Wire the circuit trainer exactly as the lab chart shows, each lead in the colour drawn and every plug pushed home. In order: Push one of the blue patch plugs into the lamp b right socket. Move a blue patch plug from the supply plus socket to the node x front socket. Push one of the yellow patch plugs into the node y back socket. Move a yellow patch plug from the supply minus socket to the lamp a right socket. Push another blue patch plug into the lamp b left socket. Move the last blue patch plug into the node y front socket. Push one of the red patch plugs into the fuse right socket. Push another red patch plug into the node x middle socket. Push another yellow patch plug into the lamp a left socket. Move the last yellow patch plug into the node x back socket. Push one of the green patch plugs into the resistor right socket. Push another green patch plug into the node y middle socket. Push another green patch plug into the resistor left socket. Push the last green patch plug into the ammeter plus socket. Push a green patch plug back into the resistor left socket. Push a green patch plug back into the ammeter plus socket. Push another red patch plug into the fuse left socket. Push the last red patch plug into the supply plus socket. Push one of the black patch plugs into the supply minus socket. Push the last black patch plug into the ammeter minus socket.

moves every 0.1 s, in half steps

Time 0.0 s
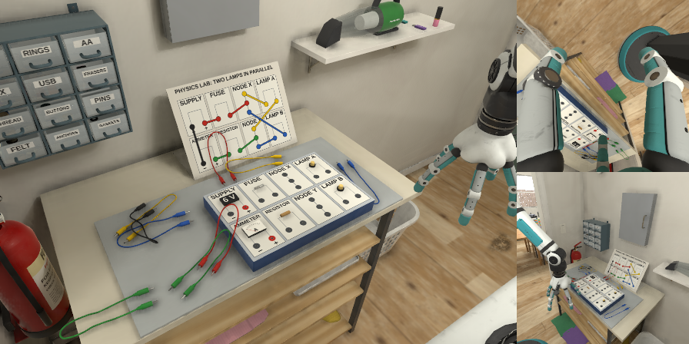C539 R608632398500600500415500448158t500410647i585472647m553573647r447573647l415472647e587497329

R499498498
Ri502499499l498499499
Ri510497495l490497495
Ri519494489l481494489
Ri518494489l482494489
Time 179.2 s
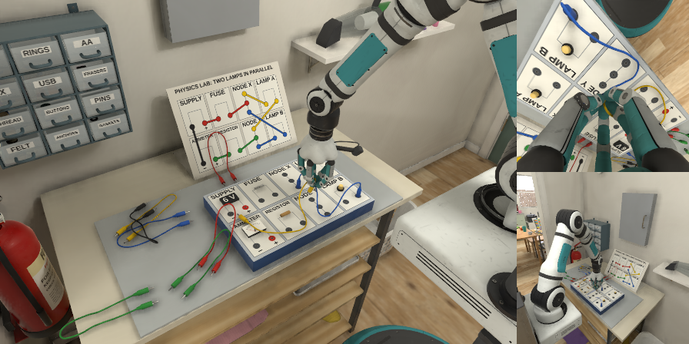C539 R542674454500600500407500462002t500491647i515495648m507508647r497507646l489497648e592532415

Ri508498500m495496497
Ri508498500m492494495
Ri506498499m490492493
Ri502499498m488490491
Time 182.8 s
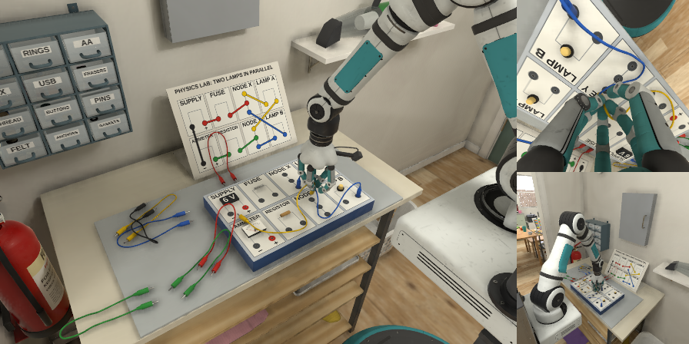C539 R542680456500600500407500462002t500493646i523492646m506508647r494508647l488497648e589535418

R497508490
R498508492
hold
hold
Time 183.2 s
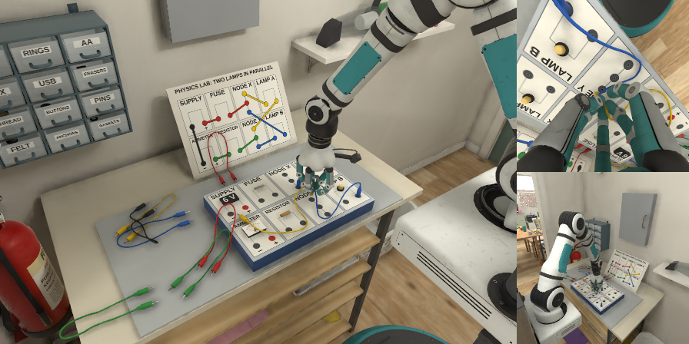C539 R541680454500600500407500462002t500493646i523492646m505508647r494508647l488497648e588535418

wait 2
R504494501
R504484501
R504476501t500501499m498497498
R504474499t500502498
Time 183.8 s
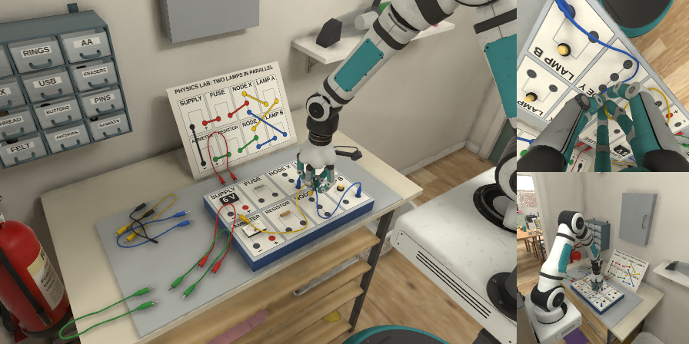C539 R542678454500600500407500462003t500493647i523492646m506508647r494508647l488497648e590533417

R504482499t500503497
Rt500503498
R502498499
Rt500502499
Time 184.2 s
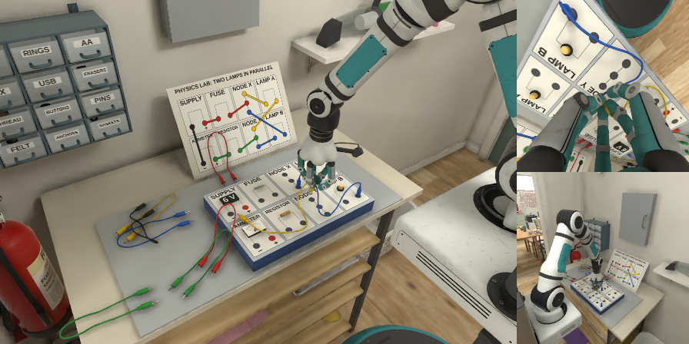C539 R542675454500600500407500462003t500492646i523492646m507508648r494508647l488497648e591532416

hold
Rt500502499
hold
R502498499
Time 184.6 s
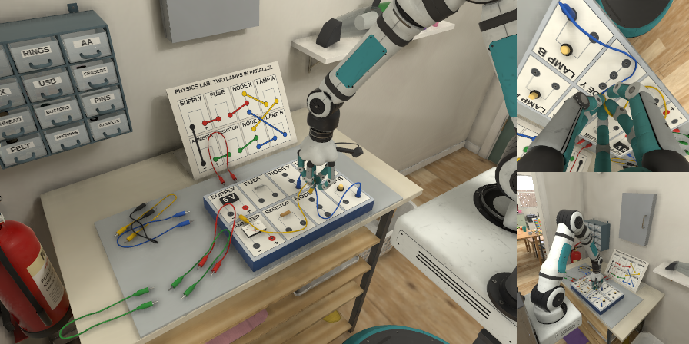C539 R542675454500600500407500462003t500491646i523492646m507508648r494508647l488497648e591532416

R500502500
R496514501502500499500
R492524500
R492524500501502498500
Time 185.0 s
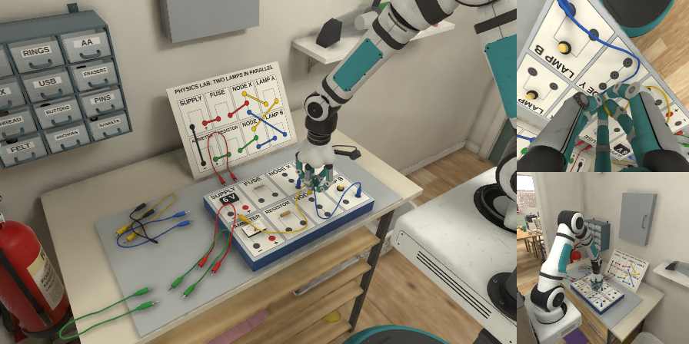C539 R541678455501600500407501462003t500491646i523492646m507508648r494508647l488497648e589534417

R494518502501500498500
R496510501501500498500t500503499m496497498
R494506500501500498500t500506498m494494496r501495498
R488502501t500509496m492491493r501493497
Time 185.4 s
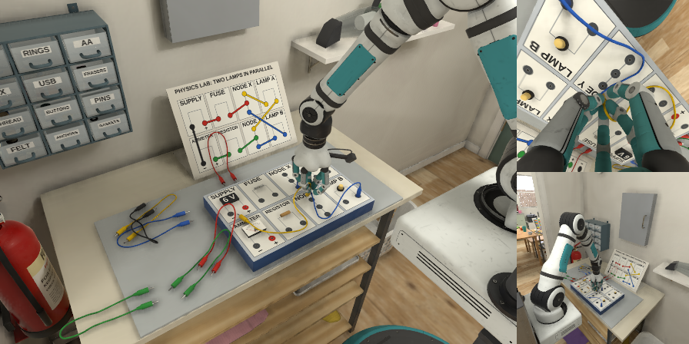C539 R539681455502600501407503463003t500491647i523492646m506508647r496508646l489496648e586536418

R484500502501500498500t500512494m490489491r502491496
R484500502501500498500t500513492m489487489r503490495
R486500502t500514492r503492496
hold
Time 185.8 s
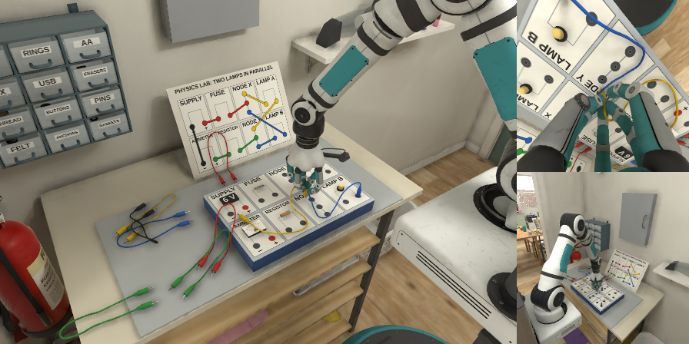C539 R535681455504600502407505463002t500492647i523492646m504509647r495508647l488497648e584538418

R500500500500500500500
R502500499
hold
R506498498
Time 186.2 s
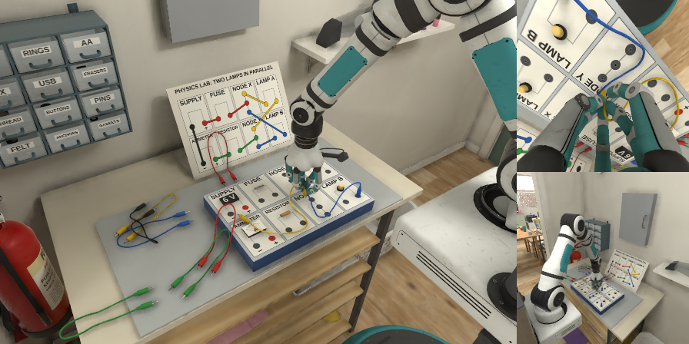C539 R535681456505600502407505463002t500493647i523492646m504509647r494508648l488497648e583538418

R514490498
R522484496
R526482495
R526482495
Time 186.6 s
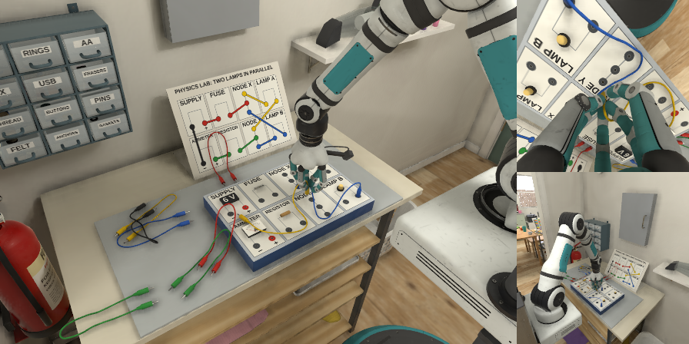C539 R538678455504600502407505463002t500493647i523492646m504509647r494508648l488497648e587535417

R524482496
R522484496
hold
hold
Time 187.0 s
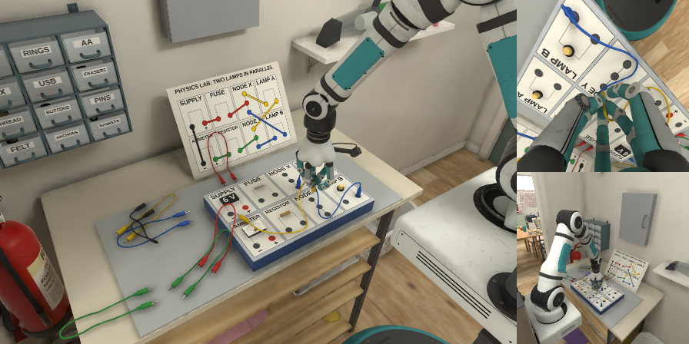C539 R542675454504600502407505463002t500492647i523492646m504509647r494508648l488497648e590533415

hold
hold
R506502498
R509506495
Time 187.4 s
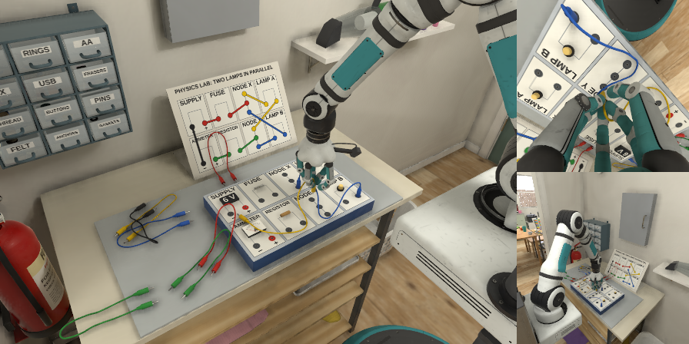C539 R542676454505600502407505463002t500492647i523492646m504509647r494508648l488497648e590533415

R509510495
R507512496
R504510499
hold
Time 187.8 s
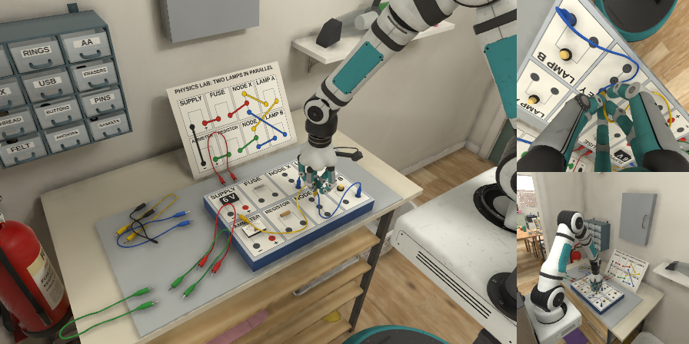C539 R543679454505600502407505463002t500492647i523492646m504509647r494508648l488497648e589534416

hold
hold
R496492499
R491486498
R493494498
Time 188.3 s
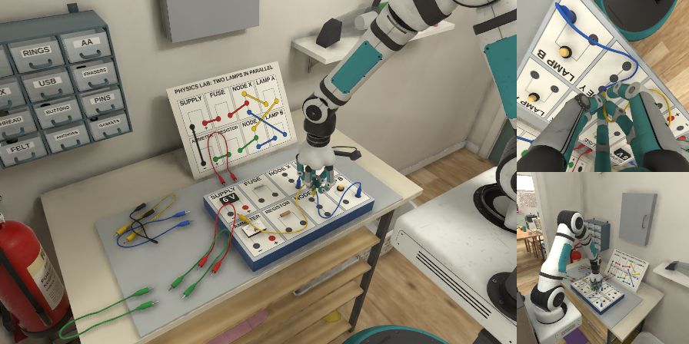C539 R542678454505600502407505463002t500492647i523492646m504509647r494508648l488497648e589534416

R499508498
R502512499
R502508501
R507502502
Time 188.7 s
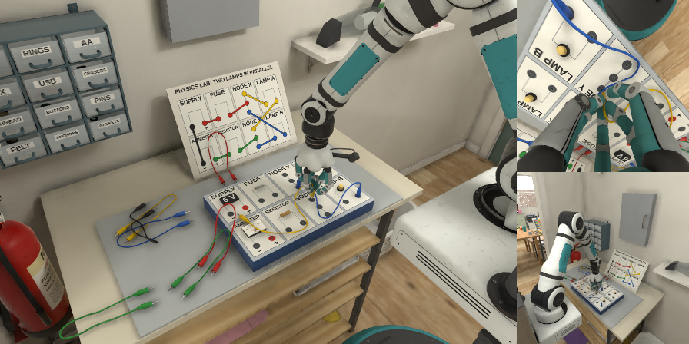C539 R541679453505600502407505463002t500492647i523492646m504509647r494508648l488497648e587535416

R513498503
R518498505
R521498507
R521498507
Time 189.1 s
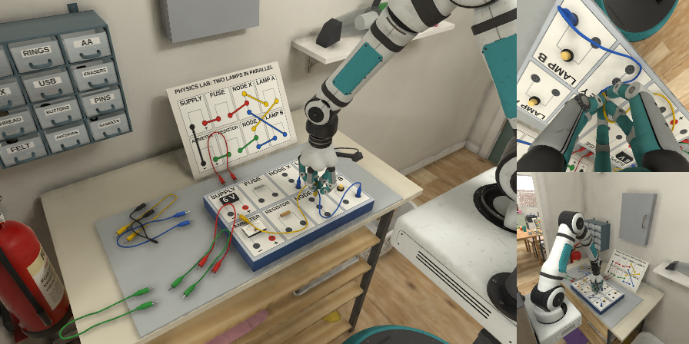C539 R544679455505600502407505463002t500492647i523492646m504509647r494508648l488497648e589534417

R521498507
R521498507
R516498504
R506498500
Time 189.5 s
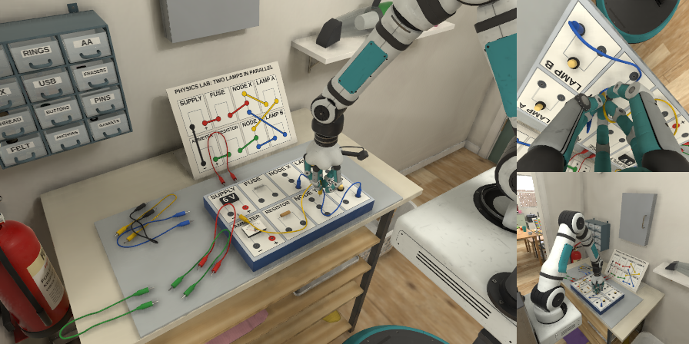C539 R548679456504600502407505463002t500492647i523492646m504509647r494508648l488497648e590534418

R497496497
R488488493
R481480493
R481478491
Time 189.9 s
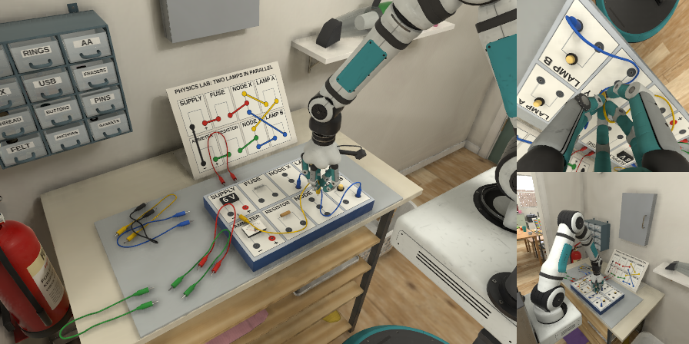C539 R546678455505600502407505463002t500492647i523492646m504509647r494508648l488497648e590533416

R483484490
R490492494
hold
hold
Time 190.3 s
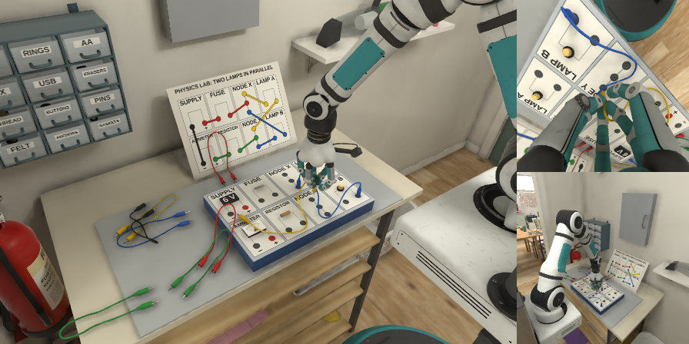C539 R542676454505600502407505463002t500492647i523492646m504509647r494508648l488497648e590533415

hold
hold
R503502497
R505506496
R506510498
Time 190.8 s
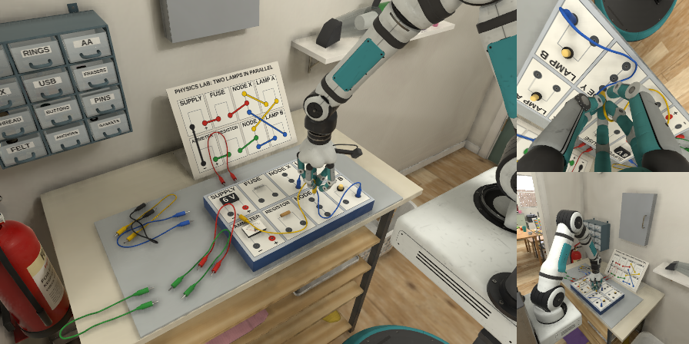C539 R543676454505600502407505463002t500492647i523492646m504509647r494508648l488497648e590533415

R504512501
R502508499
R500504500
R502500499
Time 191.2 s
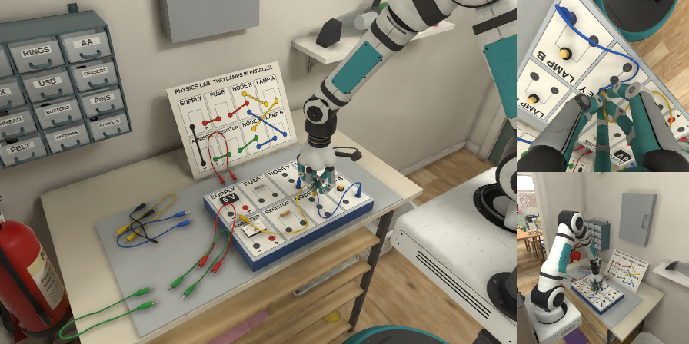C539 R543679454505600502407505463002t500492647i523492646m504509647r494508648l488497648e589534416

hold
hold
hold
R502500499
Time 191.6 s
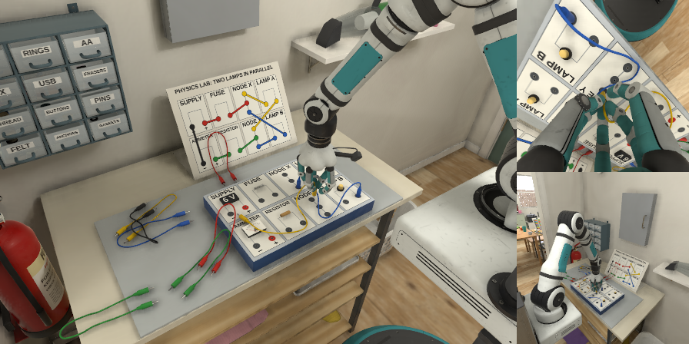C539 R543679454505600502407505463002t500492647i523492646m504509647r494508648l488497648e589534416

R502502499
R502504499
R500502500
R500502500
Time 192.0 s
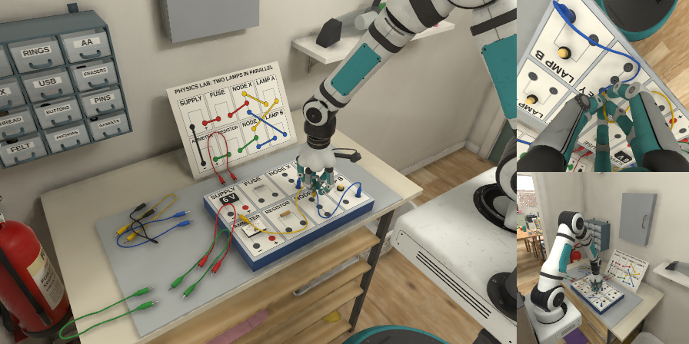C539 R542680454505600502407505463002t500492647i523492646m504509647r494508648l488497648e588535417

R500502500
R502504499
R502502499
R502502499
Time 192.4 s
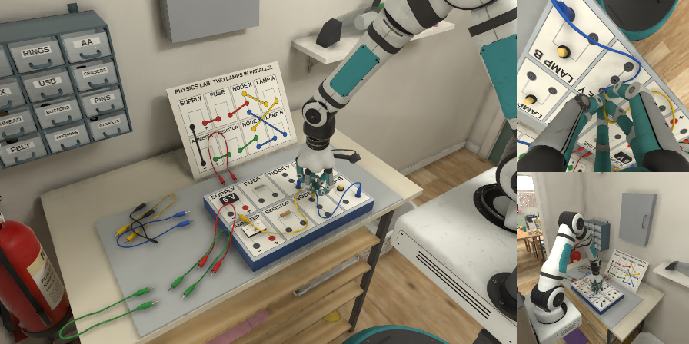C539 R542680454505600502407505463002t500492647i523492646m504509647r494508648l488497648e587535417

hold
hold
R502502501
Rt500501499m499496498r503497498
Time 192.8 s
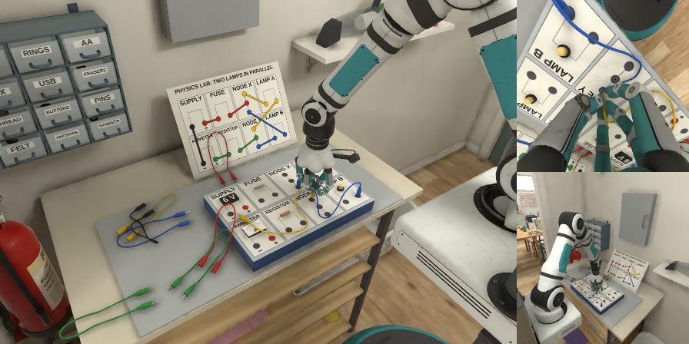C539 R542680454504600502407505463002t500492647i523492646m504509647r494508648l488497648e587535417

Rt500503498m499492497r505495496
Rt500504496m498488494r507493493
Rt500507494m496485492r507491493
Rt500510493m494485491r507489492
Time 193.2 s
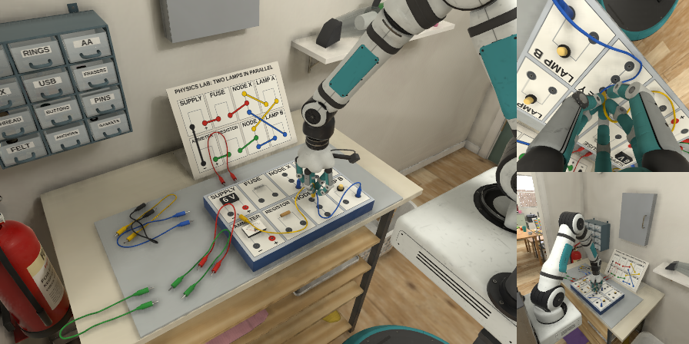C539 R542681454505600502407505463002t500490646i523492646m507506647r497506645l489496648e587535417

R502502499t500513492m492486490r506488492
Rt500516492m490487489r505488492
hold
hold
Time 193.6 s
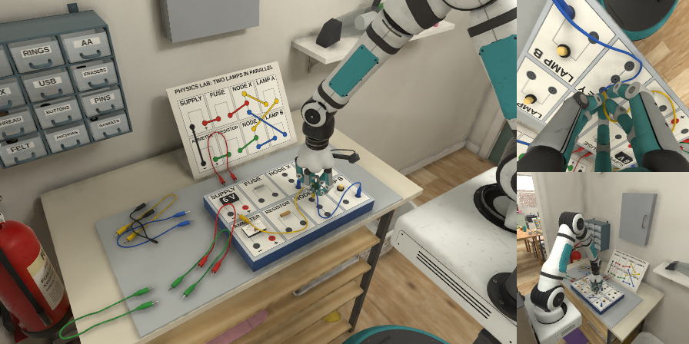C539 R542681454505600502407505463001t500491647i523492646m507506647r497506645l488496648e587535417

Rt500505498m495498498r499499500
R504496499t500508497m492497497r498498501
R504488499t500511495m489495495r498497500
R504480499t500513493m487492493r499494499
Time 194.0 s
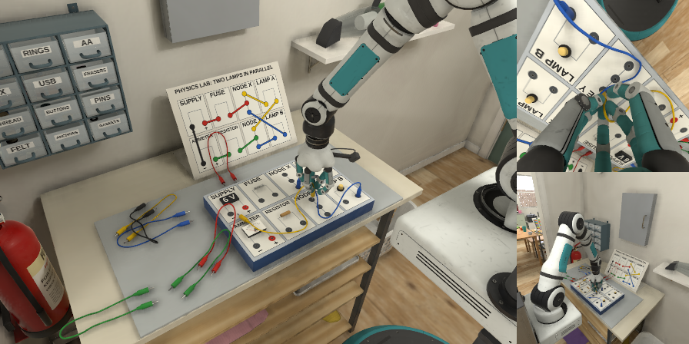C539 R542679454505600502407505463003t500492647i523492646m504510648r494508648l488497648e587535417

R504474499t500514491m489488491r501491496
R504478499t500513490m490486489r504488493
Rt500501499m501494497r504497497
Rt500502498m503490495r506495494
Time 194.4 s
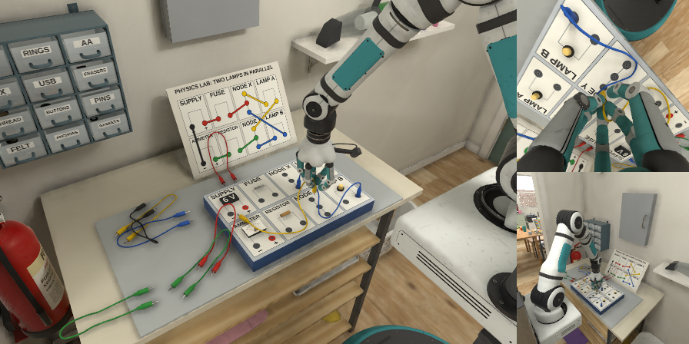C539 R542676454505600502407505463003t500491647i523492646m504509647r494508647l488496648e590533415

Rm504487494r506495494
Rt500507496m500485492r504495497
Rt500511494m495485491r501495498
Rt500514492m491488491r499494499
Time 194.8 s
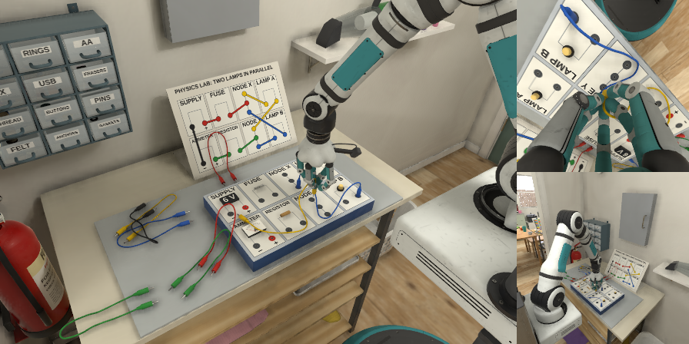C539 R542676454505600502407505463002t500490647i523492646m510504646r498506645l489496648e590533415

Rt500516492m487491492r497493500
R502500499
R502504501t500503499m494500499r499499500
R505508503t500505497m491498497r499498498
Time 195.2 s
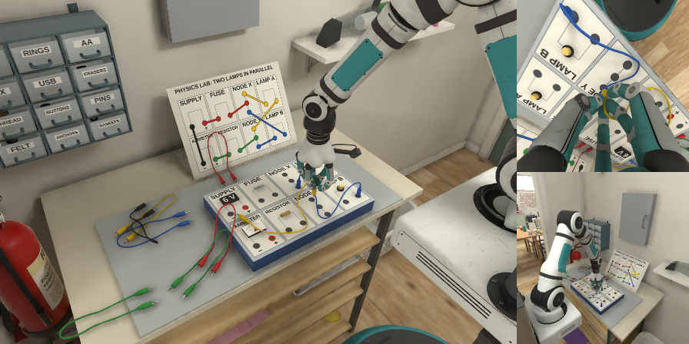C539 R542677454505600502407505463002t500491648i523492646m508508648r497507647l488497648e589533416

R505512503t500507494m488495494r496499498
R502514501t500509492m485492491r496498498
R501510502t500511491m486489489r498494496
Rt500511492m489487490r502495498
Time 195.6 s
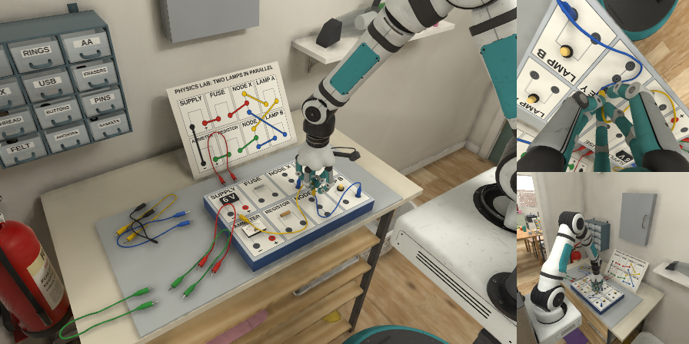C539 R542680455505600502407505463003t500493644i523492646m500510646r490507646l490496648e588535417

Rt500511494m494484489r506496498l506502497
Rt500500502m504494499r507498499l505502498
Rt500501503m507489498l506503497
Rt500502502m506487496l505503497
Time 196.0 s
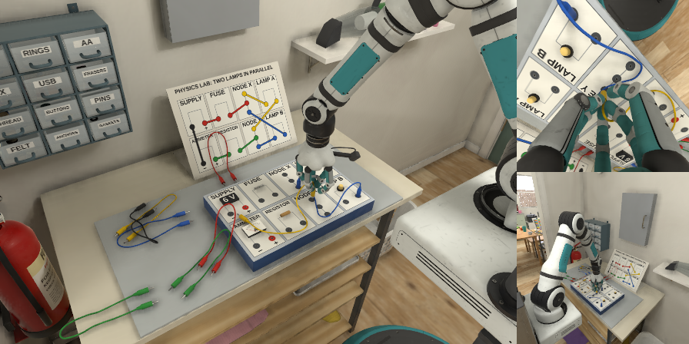C539 R542679455505600502407505463003t500492647i523492646m505509647r493508647l489496649e588535417

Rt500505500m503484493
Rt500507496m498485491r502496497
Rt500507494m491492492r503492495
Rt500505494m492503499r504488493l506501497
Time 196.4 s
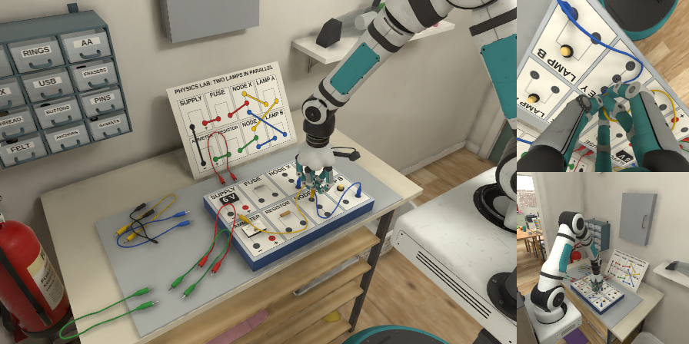C539 R542679455505600502407505463002t500493647i523492646m509496642r496509647l488497648e588535417

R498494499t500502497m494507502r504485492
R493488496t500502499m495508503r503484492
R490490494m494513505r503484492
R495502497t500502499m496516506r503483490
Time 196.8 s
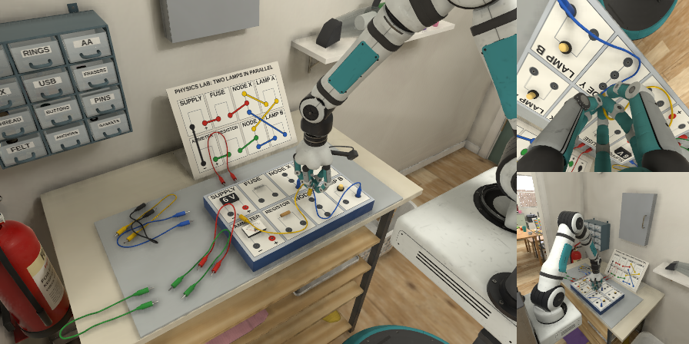C539 R540678454505600502407505463000t500492647i523492646m507498643r494507647l488496649e588535416

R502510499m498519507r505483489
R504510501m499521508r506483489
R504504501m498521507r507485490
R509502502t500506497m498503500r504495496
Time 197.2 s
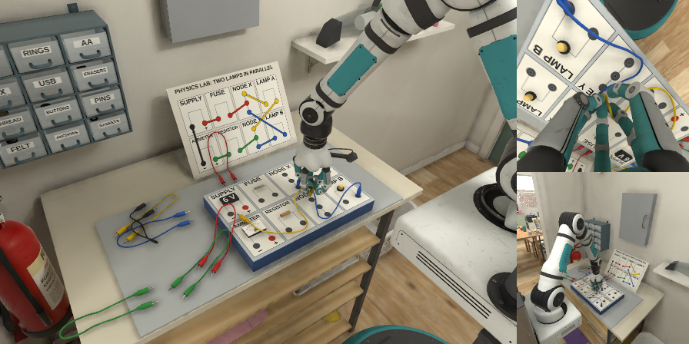C539 R540680454505600502407505463004t500491647i523492646m505518651r498500642l487495649e587536417

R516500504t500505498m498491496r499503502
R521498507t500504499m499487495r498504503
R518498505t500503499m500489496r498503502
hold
